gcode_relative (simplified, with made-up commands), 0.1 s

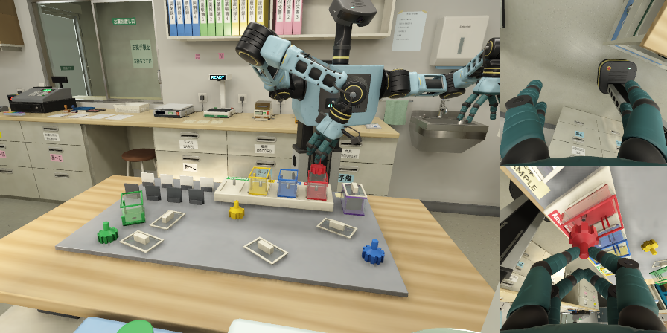R 349 -188 1016, -33 -29 -90, 66 -75 0, 8, tips 19 -11 131, 19 13 131, -19 5 130, -19 -6 130. L 301 421 1109, 0 0 -100, 0 -100 0, 112, tips 19 66 131, 19 -66 131, -19 -66 131, -19 66 131. Base. Camera 1158 -514 1281, -93 14 -34, 15 99 0

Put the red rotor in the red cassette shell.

T1 G91 G1 X0.4 Y0.0 Z-6.8 A0.0 B0.0 C0.0 S0.0
